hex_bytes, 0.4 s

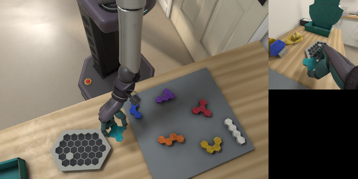R -65 949 257, 22 86 -47, -91 0 -42, 34, tips 13 13 124, 15 77 125, 6 45 63, -10 43 56, -22 42 51. Base. Camera 1049, 0 91 41, 100 0 0

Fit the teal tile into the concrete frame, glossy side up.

7D2AF69396577FBAC3CEF81980C7F6800800800800800800800800800800800800800800800
